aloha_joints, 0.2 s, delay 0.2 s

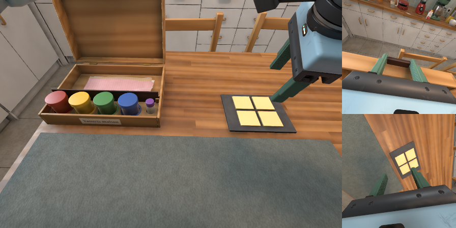R joints 143 46 -78 120 94 -104 -5, 481 -205 214, 30 -6 -95, 93 -20 31, 65. L joints 137 14 -72 40 55 -53 28, 869 199 323, 89 -3 -46, -4 -100 1, 60. Torso joints 258. Base. Head 0 50. Camera 235 0 404, 64 0 -77, 0 -100 0
[2.386, 0.244, -1.262, 0.694, 0.955, -0.933, 0.490, 0.54, 2.493, 0.810, -1.361, 2.086, 1.644, -1.811, -0.090, 0.59, 0.258, 0.000, 0.000, 0.000, 0.002, 0.871]

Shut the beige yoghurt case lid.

[2.388, 0.260, -1.260, 0.731, 0.953, -0.959, 0.505, 0.45, 2.494, 0.810, -1.361, 2.087, 1.645, -1.811, -0.089, 0.59, 0.258, 0.000, 0.000, 0.000, 0.002, 0.871]
